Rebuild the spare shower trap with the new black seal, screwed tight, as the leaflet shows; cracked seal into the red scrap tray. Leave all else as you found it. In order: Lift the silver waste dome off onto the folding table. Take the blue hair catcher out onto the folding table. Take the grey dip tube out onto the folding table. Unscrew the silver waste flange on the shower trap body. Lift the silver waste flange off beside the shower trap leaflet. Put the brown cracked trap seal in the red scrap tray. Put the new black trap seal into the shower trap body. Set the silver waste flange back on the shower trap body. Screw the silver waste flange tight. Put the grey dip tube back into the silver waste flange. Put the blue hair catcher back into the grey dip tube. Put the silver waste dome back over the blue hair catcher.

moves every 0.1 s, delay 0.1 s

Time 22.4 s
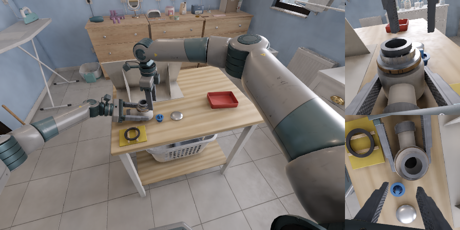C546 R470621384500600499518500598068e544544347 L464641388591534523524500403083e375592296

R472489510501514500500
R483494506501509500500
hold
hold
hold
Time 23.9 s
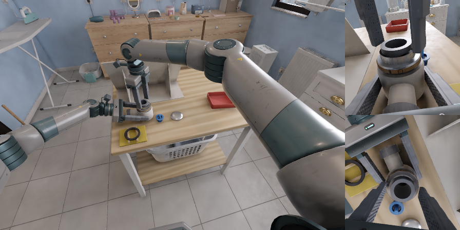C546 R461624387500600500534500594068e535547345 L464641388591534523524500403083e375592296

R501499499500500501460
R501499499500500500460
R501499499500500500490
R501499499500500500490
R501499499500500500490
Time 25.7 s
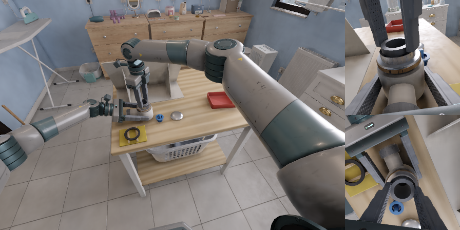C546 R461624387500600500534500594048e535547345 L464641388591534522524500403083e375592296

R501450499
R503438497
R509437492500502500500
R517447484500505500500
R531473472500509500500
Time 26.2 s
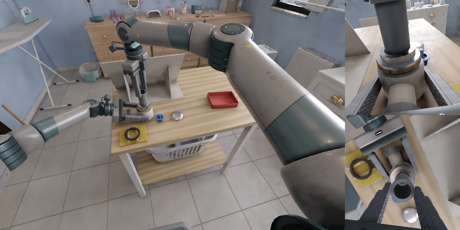C546 R463603386500600500536500593048e538535345 L464641388591534522524500403083e375592296

R541498463500513500500
R548518456499516500500e563500504
R551527453499517500500
R551533452499517500500
R549538454499516500500
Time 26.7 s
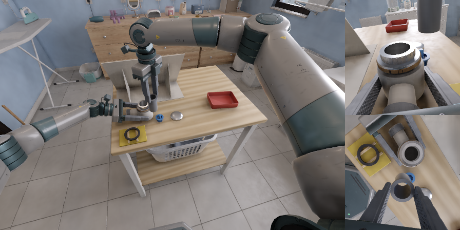C546 R480605374500600502553499585048e561531349 L465639391591534522524500403083e375590299

R541546461498513500500
R531552470498510500500
R520548481
R510540489
R504527495500502500500
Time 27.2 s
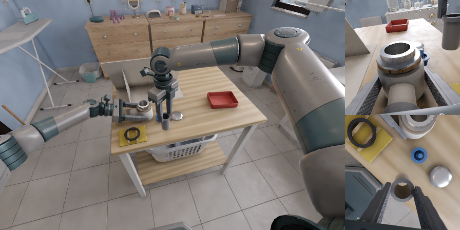C546 R491622363500600500564500577048e574540349 L464639391591534522524500403083e375590299

R501518497
R501510499
R501505499500500500520
hold
hold
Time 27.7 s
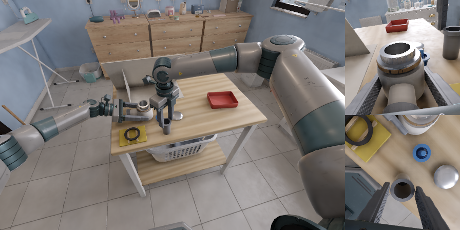C546 R491627362500600500564500577068e574543349 L464639391591534522524500403083e375590299

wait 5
R500500499
hold
hold
R497486502501502500500
R492475507501504500500
R478471520501511500500
R464478532500517500500e459489503
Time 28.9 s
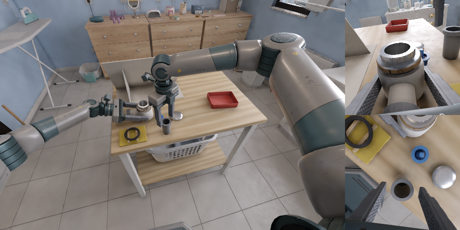C546 R489622364500600501567500574068e572540349 L464639391591534522524500403083e375590299

R453486542500523500500e445496503
R448490547500526500507 Le503499503
R447492548501527500500
R449493547501526501500
R457495540501522501500
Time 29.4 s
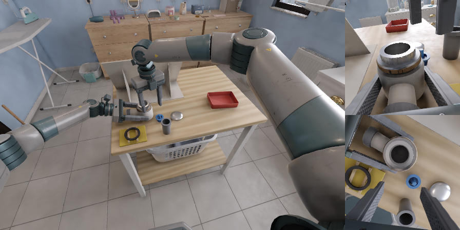C546 R470621379500600499587500549075e548542347 L464641388591534523524500403083e375592296

R467496531501517501500
R480497519501511500500
hold
R497499503
hold
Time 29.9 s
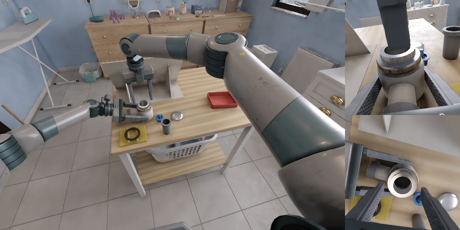C546 R462617390500600499594500534075e535541348 L465639391591534522524500403083e375589299

hold
hold
R501508500
R501517500
R501522500
R501519499
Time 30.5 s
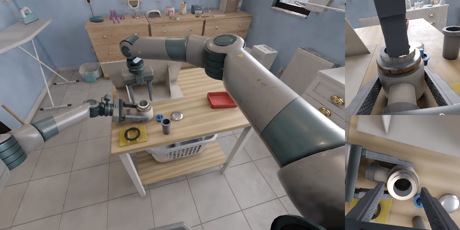C546 R461621391500600500594500534075e535543348 L465639391591534522524500403083e375589299

hold
hold
R502501499
hold
R501500499501500501460
R501500499501500501460
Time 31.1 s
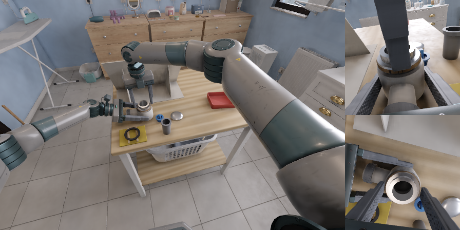C546 R462624390500600500594500534075e535545348 L465639391591534522524500403083e375589299

R501499499500500500460
R501499499500500500490
R501499499500500500490
R501499499500500501490
hold
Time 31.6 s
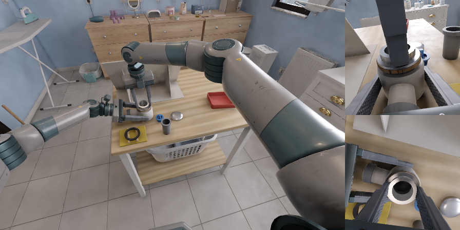C546 R462624390500600500594500534056e535545348 L465639391591534522524500403083e375589299

hold
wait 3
R501499499500490500500
R501499499500479500500
R501499499500461500500
R501499499500446500500
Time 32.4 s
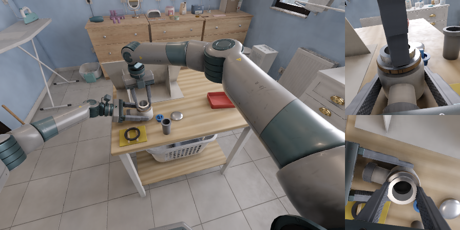C546 R462624390500600500589500545056e535545348 L465639391591534523524500403083e375589299

R501499499500436500500
R501499499500432500500
R501499499500430500500
R501499499500430500500
R501499499500429499500
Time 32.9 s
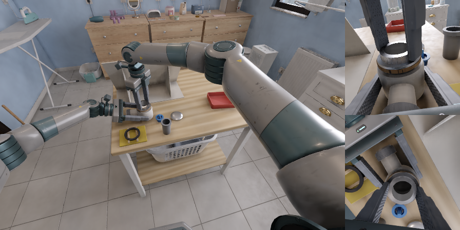C546 R461624390500600500525500597056e536547348 L465639391591534523524500403083e375589299

R501499499500429499500
R501499499500429499500
R501499499500430499500
R501499499500430500500
R501499500500429500500
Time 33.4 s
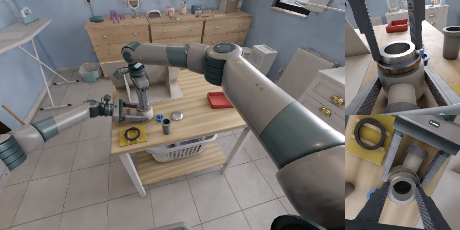C546 R461624390500600500436500577056e536548349 L465639391591534523524500403083e375590299

R501499500500429500500
R501499500500429499500
R501499499501429499500
R501499499501429499500
R501499499501429500500
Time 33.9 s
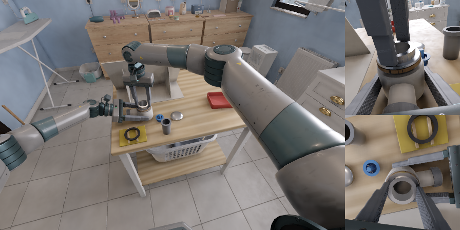C546 R461624390500600500400500493056e536549349 L464639391591534523524500403083e375590299

R501499499500433500500
R501499499500451500500
R501499499501471500500
hold
hold
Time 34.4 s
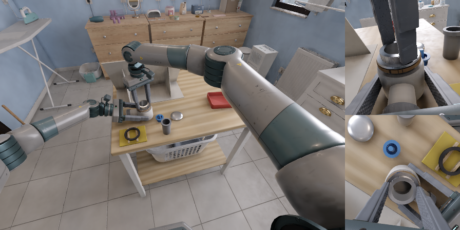C547 R461624390500600500428500431056e536549349 L465639391591534523524500403083e375590299

hold
hold
R501499500500500500512
hold
hold
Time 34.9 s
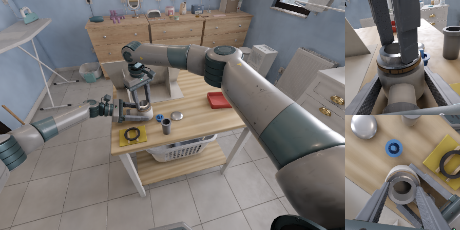C546 R461624390500600500429500429056e536549348 L465639391591534523524500403083e375590299

hold
hold
R501499499
R501499499501504500500
R501499499501523500500
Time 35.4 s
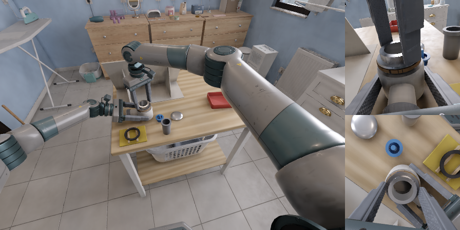C547 R461624390500600500429500430068e536549348 L465639391591534522524500403083e375589299

R501499499500545500500
R501499499500564500500
R501499499500573501500
R501499499500577501500e497497499 Le504502503
R502499499500578501500
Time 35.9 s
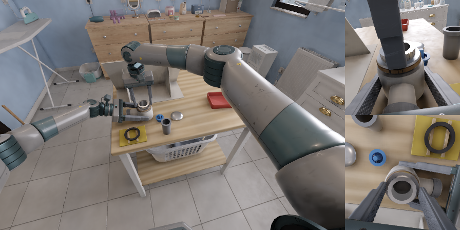C547 R461624390500600500400500498068e536549348 L465639391591534522524500403083e375589299

R502499499500578501500
R501499499500578500500
R501499499500578500500
R501499499500578501500
R501499499500578501500
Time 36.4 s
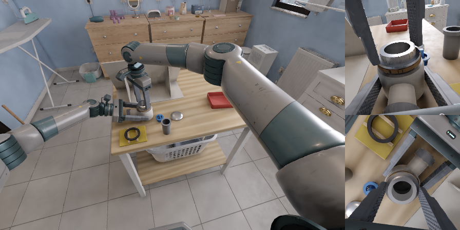C547 R461624390500600500448500585068e535547348 L465639391591534522524500403083e375589299

R502499499500578501500
R501499499500578501500
R501499499500578500500
R501499499500578500500
R501499499500578500500
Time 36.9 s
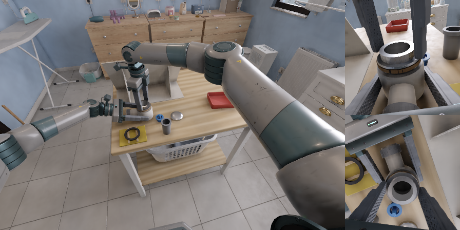C547 R461624390500600500547500588068e535546348 L465639391591534522524500403083e375589299

R501499499501578500500
R501499499501578500500
R501499499501578500500e497495498
R502498499500578501500
R502498499500578501500
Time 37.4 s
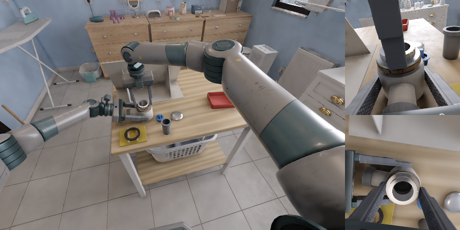C547 R461624390500600500600500503068e535545348 L465639391591534522524500403083e375589299

R502499499500578501500
R501499499500578500500
R501499499500578500500
R501499499500578500500
R501499499500574501500
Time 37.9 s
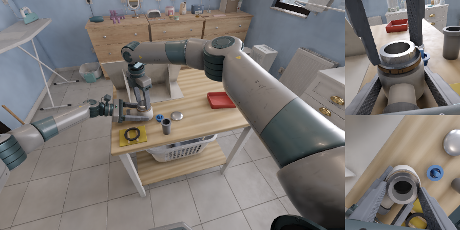C547 R461624390500600500553500415068e535543348 L465639391591534522524500403083e375589299

R501499499500555501500
hold
hold
hold
hold
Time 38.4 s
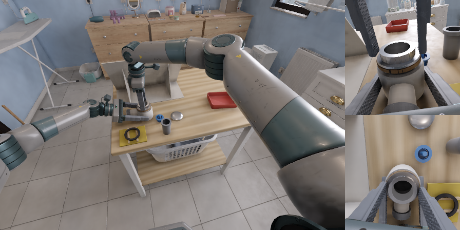C546 R461624390499600500508500400068e535542348 L465639391591534522524500403083e375589299

R502499499500500500460
R502499499500500500460
R501499499500500500460
R501499499500500500490
R501499499500500500490
R501499499500500500490
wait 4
R502499499500477500500
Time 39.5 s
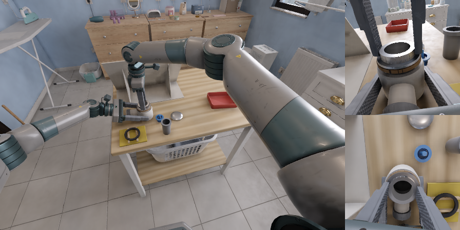C546 R461624390500600500508500400056e535542348 L465639391591534522524500403083e375589299

R502499499500454500500
R502499499500434499500
R501499499500426499500
R501499499501423499500
R501499499501422500500
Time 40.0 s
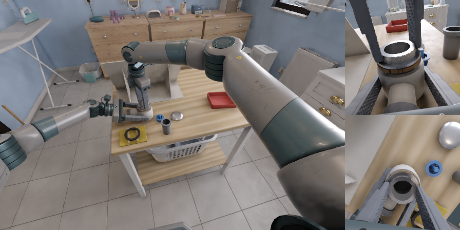C547 R461624390500600500575500434056e535544348 L465639391591534523524500403083e375590299

R501499499500422500500
R501499500500422500500
R501499500500422500500
R501499500501422500500
R501499499501422500500
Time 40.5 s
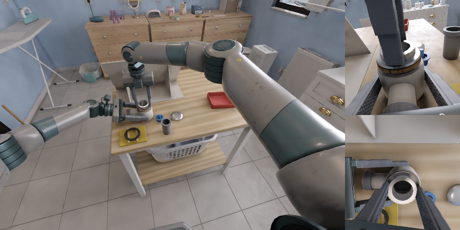C546 R461624390500600500595500531056e535546348 L464639391591534523524500403083e375589299

R501499499501422500500
R501499499501422500500
R501499499501422500500
R501499500500422500500
R501499499500422500500
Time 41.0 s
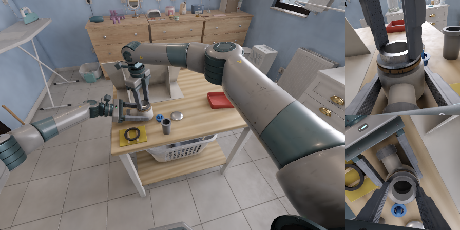C546 R462624390500600500521500598056e536547348 L465639391591534523524500403083e375590299

R500499499500422500500
R500499499501422500500
R500499499500422500500
R500499499500422500500
R501499499500422500500
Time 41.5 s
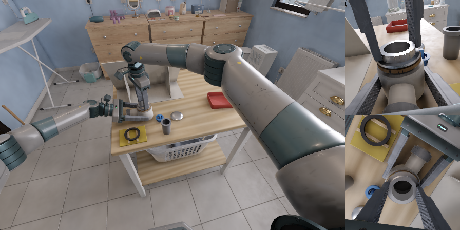C546 R461624390500600500426500568056e535548348 L464639391591534523524500403083e375590299

R501499499500422500500
R501499499500422500500
R501499499500422500500
R501499499500422500500
R501499499500426500500
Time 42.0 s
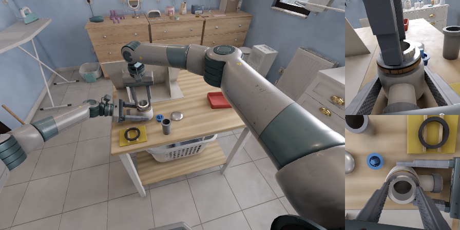C547 R461624390500600500404500470056e536549348 L465639391591534523524500403083e375589299

R501499499500445500500
R501499499500467500500
hold
hold
hold
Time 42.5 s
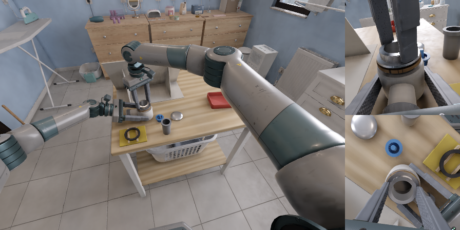C547 R461624390500600500429500429056e536549348 L465639391591534523524500403083e375589299

hold
R501499499500500500512
hold
hold
hold
R502499499500504500500
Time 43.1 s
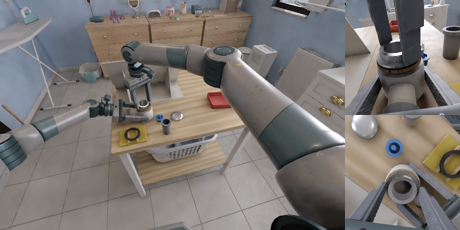C546 R461624390500600500430500429068e536549348 L465639391591534522524500403083e375589299

R502499499500523500500
R502499499500546500500e498498500
R501499499501564501500
R501499499501574501500
R501499499500577501500
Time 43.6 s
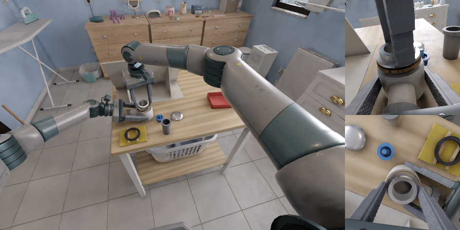C547 R461624390500600500405500468068e536549348 L465639391591534522524500403083e376589299

R501499499500578501500
R501499499500578501500
R501499499500578500500
R501499499500578501500
R501498499500578501500
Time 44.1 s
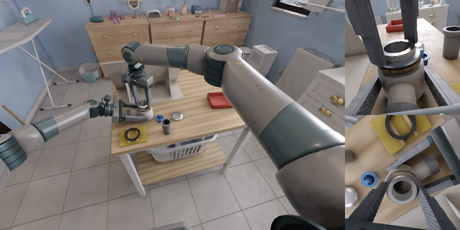C546 R461624390500600500424500565068e536548348 L465640391591534522524500403083e376590299

R501499499500578501500e497497499
R502499499500578501500
R501499499500578500500
R501499499500578501500
R501499499500578500500
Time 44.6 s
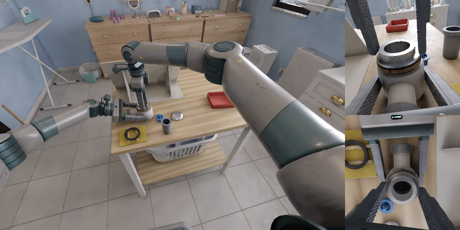C546 R461626387500600500518500598068e535548345 L464641388591534523524500403083e375592296

R502499499500578500500
R501498499500578500500
R501498499501578501500
R501499499501578501500
R502499499501578501500
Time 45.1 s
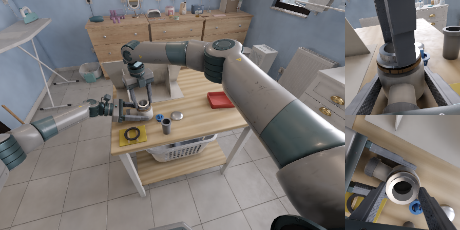C546 R461626387500600500594500534068e535547345 L464641388591534523524500403083e375592296

R502499499500578501500
R501499499500578500500
R501499499500578500500
R501499499500578500500
R501499499500578501500e495495499
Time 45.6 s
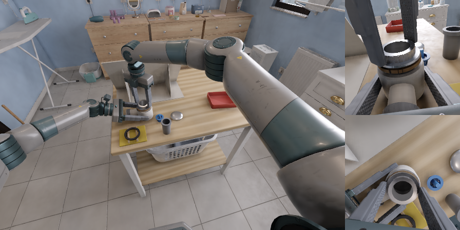C546 R461626387500600500577500436068e534546345 L464641388591534523524500403083e375592296

R502499499500574501500
R501499499500554501500
R501499499500532500500
hold
hold
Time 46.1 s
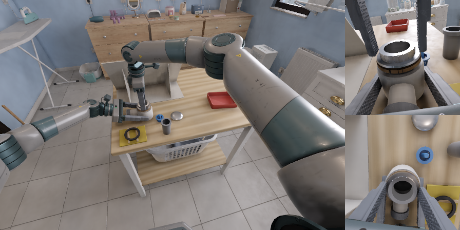C546 R461624390500600500510500400068e534541348 L465639391591534522524500403083e375589299

hold
R502499499500500500460
R502499499500500500460
R502499499500500500460
R501499499500500500490
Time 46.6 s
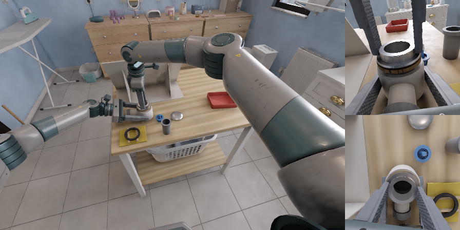C546 R461624390500600500508500400057e534541348 L465639391591534522524500403083e375589299

R501499499500500500490
R501499499500500500490
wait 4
R502499499500477500500
R502499499500454500500
R502499499500434500500
R501499499500426500500
R501499499500423500500
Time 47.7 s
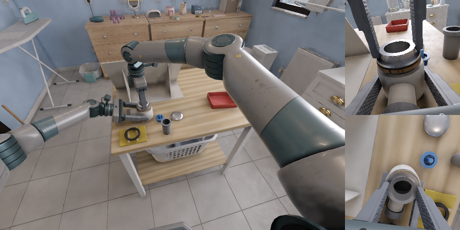C546 R461624390500600500551500414057e535542348 L465639391591534522524500403083e375589299

R501499499500422500500
R501499499500422500500
R502499500500422499500
R501499499500422499500
R501499499500422499500
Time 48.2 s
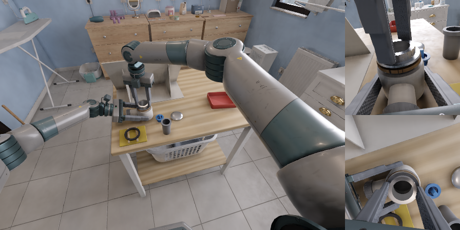C546 R461624390500600500600500500057e536545348 L465639391591534523524500403083e375589299

R501499499500422499500
R501499500500422500500
R501499500500422500500
R501499500500422500500
R501499499501422500500
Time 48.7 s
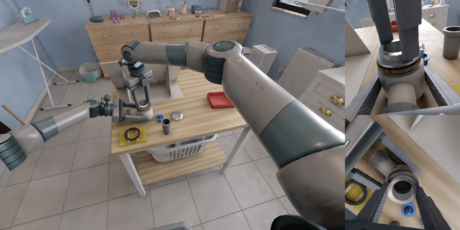C546 R461624390500600500550500586057e535546348 L464639391591534523524500403083e375589299

R501499499501422500500
R501499499501422500500
R501499499500422500500
R501499499500422500500
R501499499500422500500
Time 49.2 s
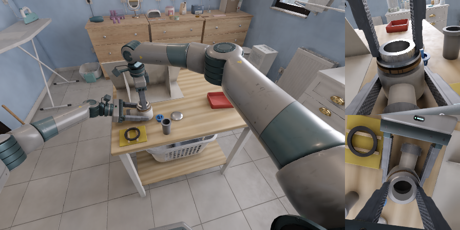C546 R462623390500600500451500587057e536548348 L464639391591534523524500403083e375589299

R501499499500422500500
R501499499500422500500
R501499499500422500500
R501499499500422500500
R501499499500422500500
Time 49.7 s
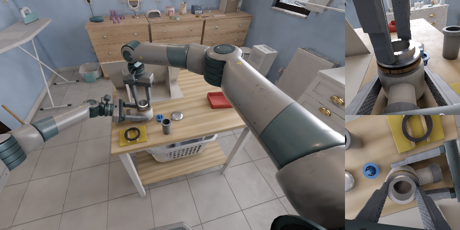C546 R461623390500600500400500501057e536549349 L465639391591534522524500403083e375589299

R501499499500425500500
R501499499500445500500
R501499499500467500500
hold
hold
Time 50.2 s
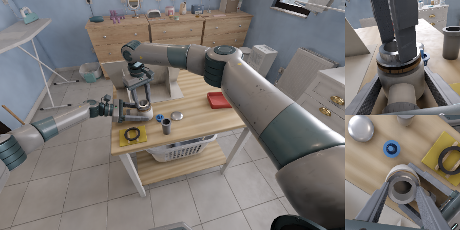C546 R461623390500600500428500431057e536549349 L465639391591534522524500403083e375590299

hold
hold
R501499499500500500512
hold
hold
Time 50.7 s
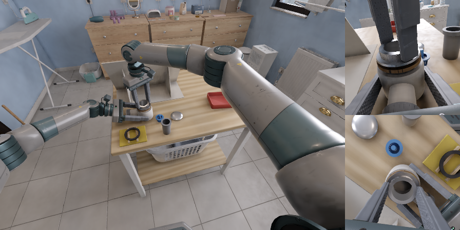C546 R461623390500600500430500429069e536549349 L465639391591534522524500403083e375590299

hold
R502499499501504500500
R502499499501522500500
R502499499501543500500
R501499500500560501500e496498499 Le503501502
